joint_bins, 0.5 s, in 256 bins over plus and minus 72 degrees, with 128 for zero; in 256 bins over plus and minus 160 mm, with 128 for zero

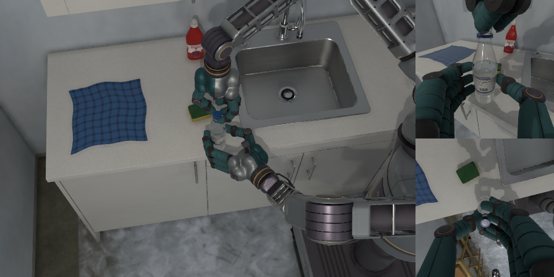R joints 51 45 61 94 -62 75 -139, 691 -388 233, 0 0 -100, -97 26 0, 13, tips 0 -21 231, 37 1 230, 0 20 235, -37 15 235. L joints -5 76 11 105 136 53 -111, 688 -359 90, 46 -86 -22, -88 -47 0, 57, tips 0 44 232, 37 -40 235, 0 -42 234, -37 -40 234. Torso joints 229. Camera 842 529 1666, -6 -49 -87, -99 15 -2

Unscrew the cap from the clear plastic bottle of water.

119 128 124 110 133 136 138 0 128 128 128 128 128 128 128 128 128 128 128 128 128 128 128 128 128 128 128 79 128 148 133 128 117 130 128 116 131 128 117 130 128
